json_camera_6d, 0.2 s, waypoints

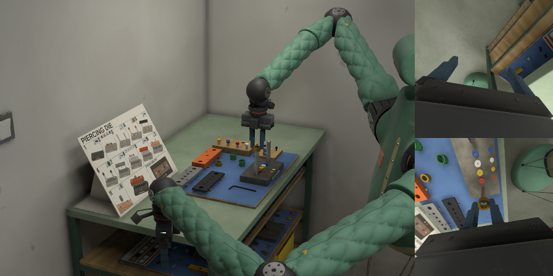R 183 26 2189, 1 94 35, 91 14 -39, 25. L -124 351 1792, 1 94 35, 0 -35 94, 110. Base. Camera 960, 0 -94 -35
{"right": {"position": [0.183, 0.026, 2.189], "rotation": [0.417, -0.322, 0.850, 0.909, 0.142, -0.392], "gripper": 0.025}, "left": {"position": [-0.124, 0.351, 1.792], "rotation": [-1.000, 0.005, 0.005, 0.003, -0.352, 0.936], "gripper": 0.110}, "base": [0.000, 0.000, 0.000]}

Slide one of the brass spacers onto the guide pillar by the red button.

{"right": {"position": [0.183, 0.029, 2.189], "rotation": [0.417, -0.322, 0.850, 0.909, 0.143, -0.392], "gripper": 0.001}, "left": {"position": [-0.124, 0.351, 1.792], "rotation": [-1.000, 0.005, 0.005, 0.003, -0.353, 0.936], "gripper": 0.110}, "base": [0.000, 0.000, 0.000]}
